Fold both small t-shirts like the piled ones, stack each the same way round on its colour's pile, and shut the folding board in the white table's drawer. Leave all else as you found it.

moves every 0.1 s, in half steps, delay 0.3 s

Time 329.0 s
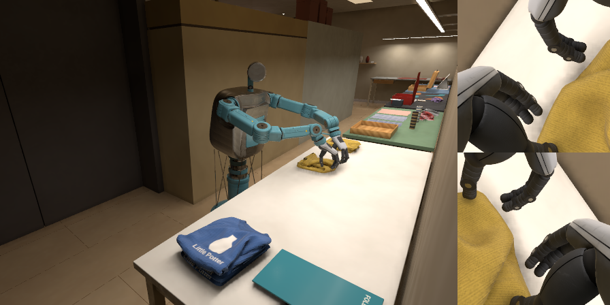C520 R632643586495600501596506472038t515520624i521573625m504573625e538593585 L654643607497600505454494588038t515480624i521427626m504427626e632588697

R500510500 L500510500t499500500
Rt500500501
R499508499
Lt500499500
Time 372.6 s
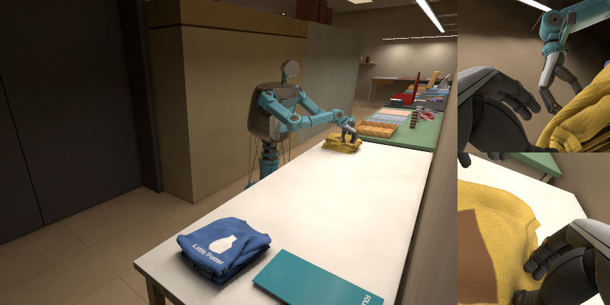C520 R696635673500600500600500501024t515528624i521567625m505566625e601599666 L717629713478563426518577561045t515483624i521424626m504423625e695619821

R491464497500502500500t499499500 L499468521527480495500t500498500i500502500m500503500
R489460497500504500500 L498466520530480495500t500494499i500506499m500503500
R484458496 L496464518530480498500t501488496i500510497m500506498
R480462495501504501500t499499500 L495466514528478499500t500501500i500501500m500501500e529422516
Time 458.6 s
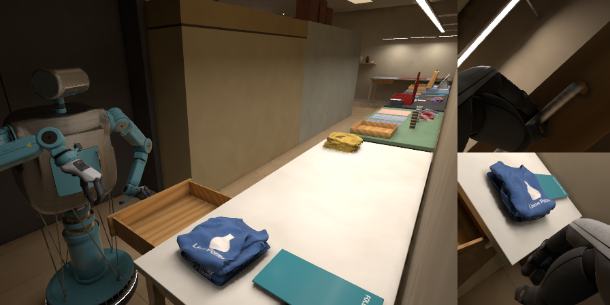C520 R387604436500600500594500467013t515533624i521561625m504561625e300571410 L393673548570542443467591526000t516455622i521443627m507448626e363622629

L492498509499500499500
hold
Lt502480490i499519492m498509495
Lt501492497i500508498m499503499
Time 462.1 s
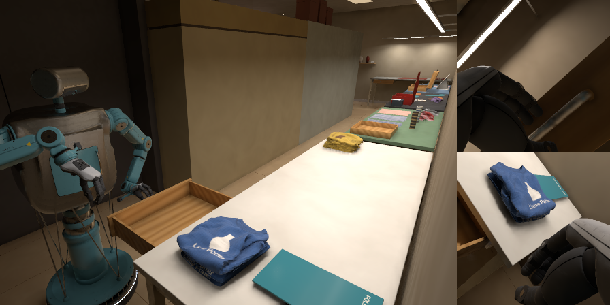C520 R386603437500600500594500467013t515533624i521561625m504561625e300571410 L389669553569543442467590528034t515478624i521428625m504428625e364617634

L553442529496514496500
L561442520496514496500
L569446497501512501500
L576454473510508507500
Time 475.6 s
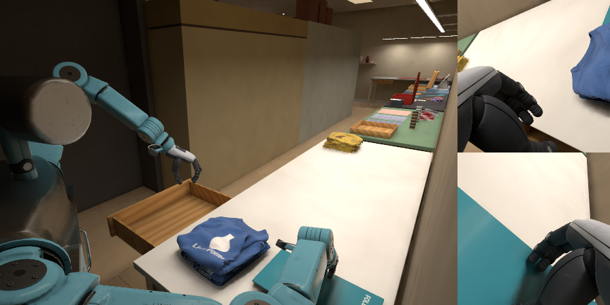C520 R558643391500600501568499573056t515511624i521583625m504582625e504588311 L457603467501600500404501471034t515478624i521428625m504428625e373514463

R483512478m500498500
R483514478t500496500m500497500
R484514476t500494500
R483514478t500493500m500497500
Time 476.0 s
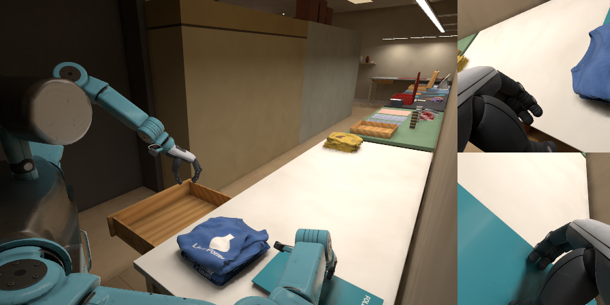C520 R555643388500600501568499573052t516517624i521582625m504584626e504587307 L457603467501600500404501471034t515478624i521428625m504428625e373514463

R483512478t500492500
R484512479t499492500m500498500
R487512482m500498500
R490512485
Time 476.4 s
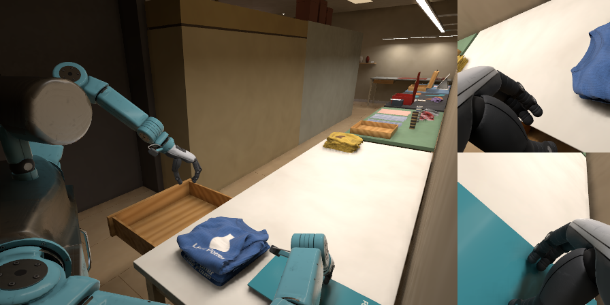C520 R553643385500600501569499573052t516515624i521582625m504583625e503587301 L457603467501600500404501471034t515478624i521428625m504428625e373514463

R493512487m500498500
R494512492
hold
hold
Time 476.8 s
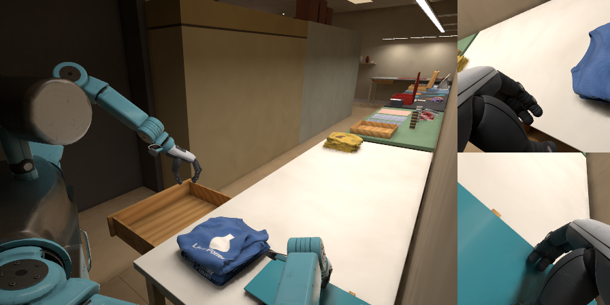C520 R551643382500600501569499573057t515510624i521582625m504582625e503587298 L457603467501600500404501471034t515478624i521428625m504428625e373514463

R494510492t499499500
R491508489t499500501
hold
R497508494t500500501
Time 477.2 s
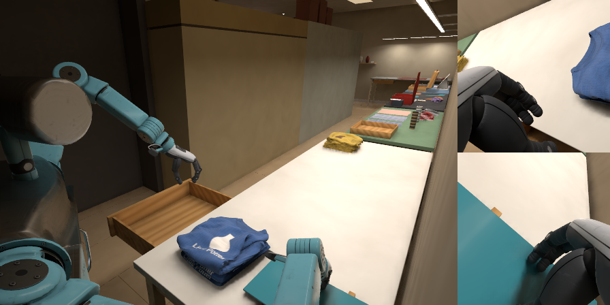C520 R550643381500600501569499573057t515509624i521582625m504581625e503587298 L457603467501600500404501471034t515478624i521428625m504428625e373514463

hold
Rt500498500i500499500
Rt500503499i500497500 B499500500
Rt501507499i500494500m500498500 B491497500
Rt501509499 B476493500
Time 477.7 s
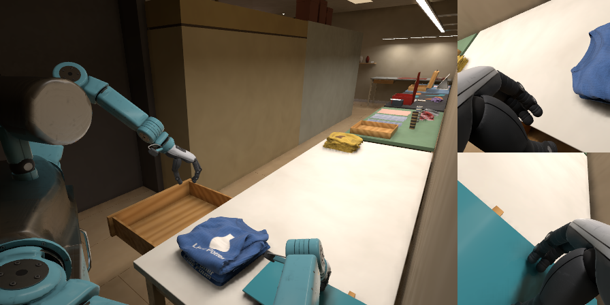C520 R549643381500600500569500573055t515511625i521582625m504580625e503587297 L457603467501600500404501471034t515478624i521428625m504428625e373514463

Rt501505500i500497500m500498500 B462488500
Rt500499500i499500500m500499500 B455486500
Rt499496500i500501500m500501500 B455486501
Ri500502500 B462488501
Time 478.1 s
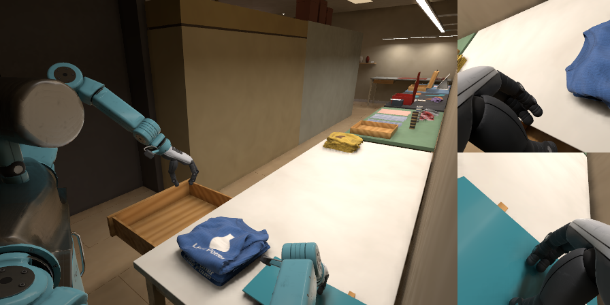C520 R543643373500600500569500573044t516520624i521578625m504580625e496587289 L451603460501600500404501471034t515478624i521428625m504428625e367514455

Rt500495500i500501500 B476492500
Rt500495500i500503500m500501500
Ri500503500m500501500
hold
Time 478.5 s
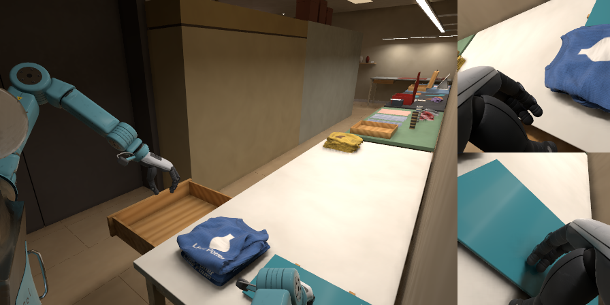C520 R531644359500600500569500573050t515515624i521580625m504581625e485588276 L439602446502600500404501471034t515478624i521428625m504428625e355514442

Ri500502500
hold
hold
hold
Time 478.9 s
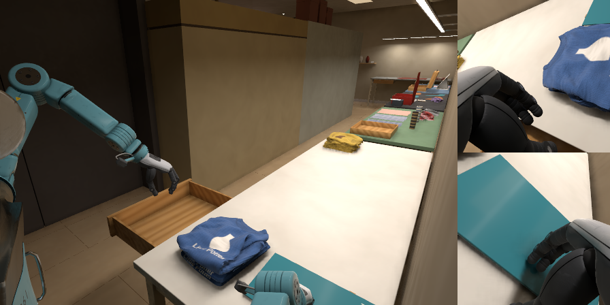C520 R532644360500600500569500573055t515512624i521582625m504581625e485588276 L439603447501600500404501471034t515478624i521428625m504428625e355514442

hold
R500494500503500497500t500502500i500499500m500499500
R501486501504500496500t500507500i500493500m500494500
R503476503507500493500t500511500i500488500m500489500
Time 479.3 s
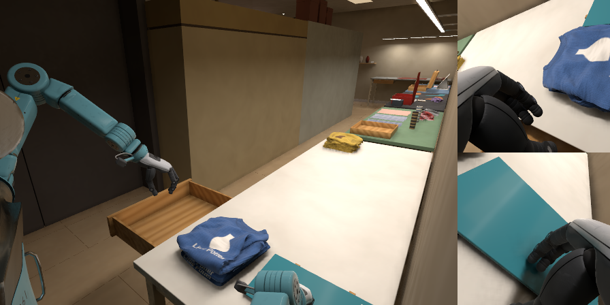C520 R532644360500600500569500573056t515512624i521583625m504581625e485587276 L439603447501600500404501471034t515478624i521428625m504428625e355514442

R501470504513500490500t500508500i500495500m500498500
R503468503518500484500t501518497i500490498m500495499
R503470500522500480500t500501500i500497500m500497500
R501478499525498477500t500501500m500498500
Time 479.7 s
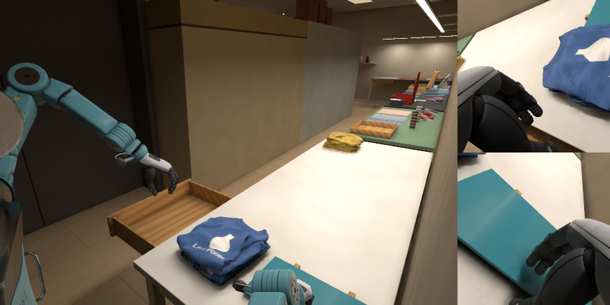C520 R532639361505600506568492573038t515520624i521574625m504574625e485587273 L439603447501600500404501471034t515478624i521428625m504428625e355514442

R500484500525498477500t501508498i500492499m500495499
R499488499525498477500t500499500i500499500m500499500
R499488499525498477500t500508499i500495499m500496500
R499492499522498480500t499493502i500505501m500501501
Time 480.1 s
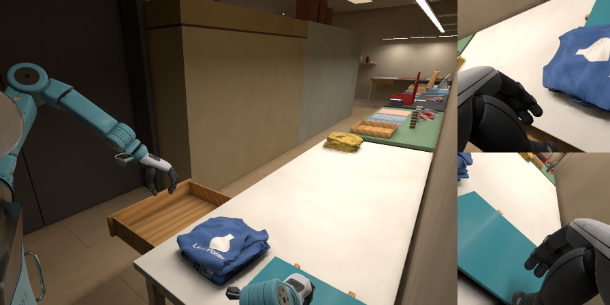C520 R533634361521595523565469570029t515527623i521569625m504571625e482590265 L439603447501600500404501471034t515478624i521428625m504428625e355514442

R499494499519500483500
R500496500515500487500i500504501
R500496500511500491500
R500498500506500494500
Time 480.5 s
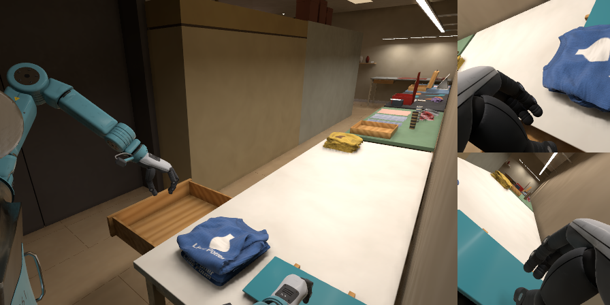C520 R533631361535586538558448563028t515526624i521569625m504570625e477596260 L439603447501600500404501471034t515478624i521428625m504428625e355514442

hold
hold
hold
hold
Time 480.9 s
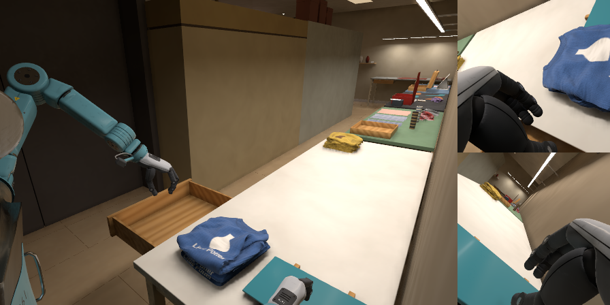C520 R533631362539582542555443561032t515524624i521570625m504570625e475599259 L439603447501600500404501471034t515478624i521428625m504428625e355514442

hold
R501500501
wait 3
R499504496504500499500
R494508492508500494500
R490514485511498488500
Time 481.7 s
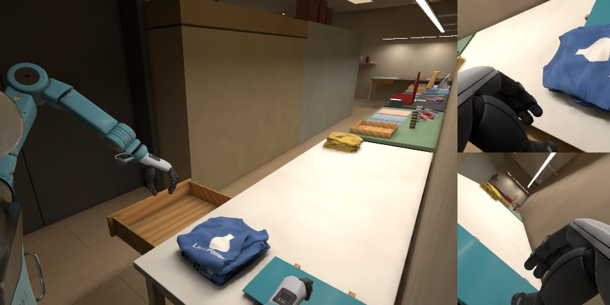C520 R534631362539582542555443561032t515524624i521570625m504570625e476599259 L439603447501600500404501471034t515478624i521428625m504428625e355514442

R487518482514498486500
R486522480518498484500
R485526478521498484500
R491532480515500487500
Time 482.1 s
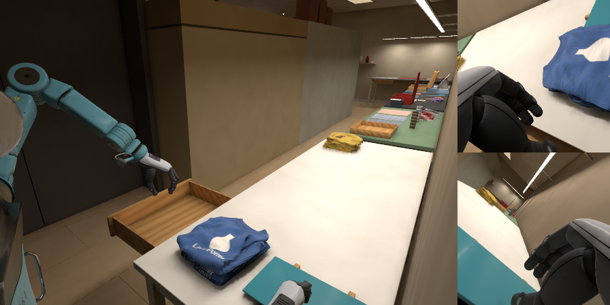C520 R532633360543577548551436557032t515524624i521570625m504570625e470606256 L439603447501600500404501471034t515478624i521428625m504428625e355514442

R497534489510500490500
R503528500
R504524504
R504516504
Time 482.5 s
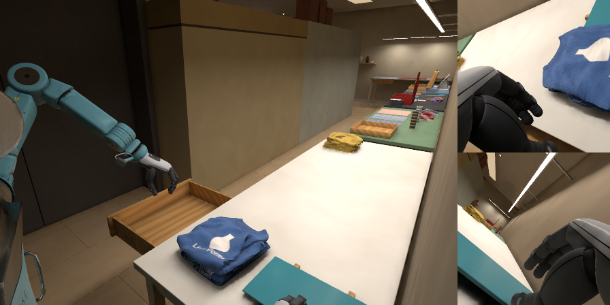C520 R530639356550565557543424549032t515524624i521570625m504570625e457621256 L439603447501600500404501471034t515478624i521428625m504428625e355514442

R503510503
hold
hold
hold
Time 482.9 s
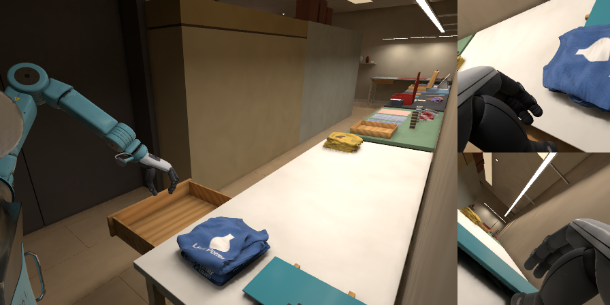C520 R531643357550564558542423549032t515524624i521570625m504570625e455625259 L439603447501600500404501471034t515478624i521428625m504428625e355514442

R504500504
R506500508
R510500513
R513500515
R514500520
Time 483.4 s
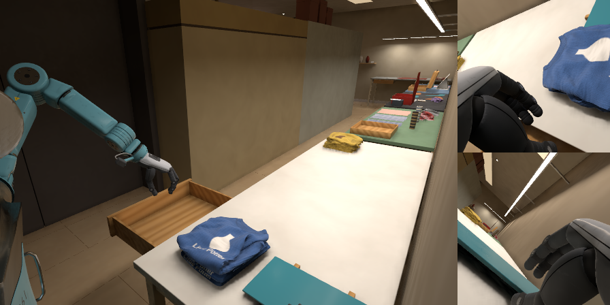C520 R532643357550564558542423548032t515524624i521570625m504570625e455625260 L439603447501600500404501471034t515478624i521428625m504428625e355514442

R517500522
R519500524
R519500524
R519500524
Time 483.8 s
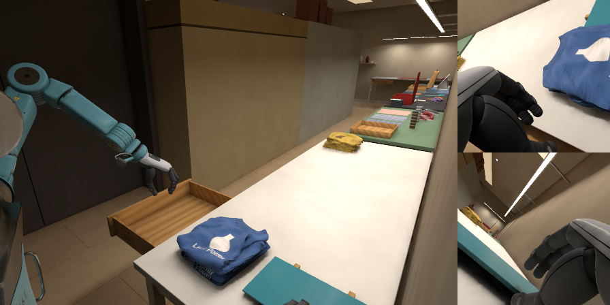C520 R534643361550564558542423548032t515523624i521570625m504570625e458625264 L439603447501600500404501471034t515478624i521428625m504428625e355514442

R519500524
R519500524
R519500524
R516500521t501500500
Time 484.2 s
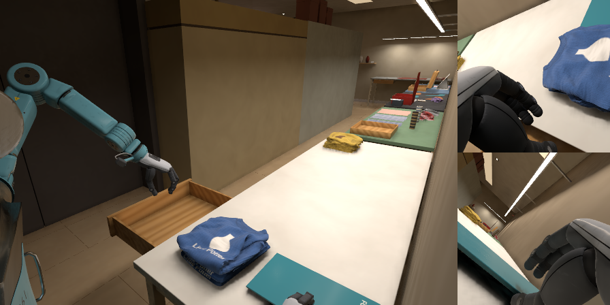C520 R539643366550564558542423549032t515523624i521570625m504570625e461625270 L439603447501600500404501471034t515478624i521428625m504428625e355514442

R513498518
R510498513
R507500510
Rt500501500
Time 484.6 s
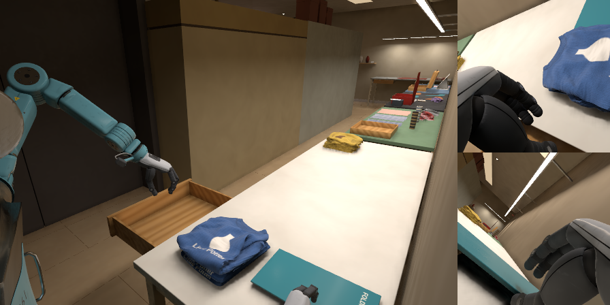C520 R542643370550564558542423549033t515523624i521570625m504570625e464624276 L439603447501600500404501471034t515478624i521428625m504428625e355514442

hold
hold
R503500503
R506500506
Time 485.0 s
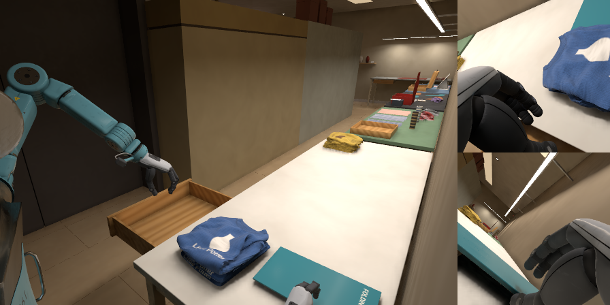C520 R544643372550564558542423549033t515523625i521570625m504570625e464624277 L439603447501600500404501471034t515478624i521428625m504428625e355514442

R509500511
R509500514t500501499
R510500518
R513500521
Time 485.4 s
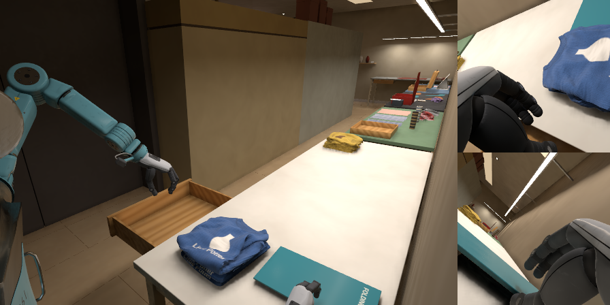C520 R545643373550564558542423549033t515523625i521570625m504570625e465623279 L439603447501600500404501471034t515478624i521428625m504428625e355514442

R515500522t499501500
R515500522
R514500520
R514500520
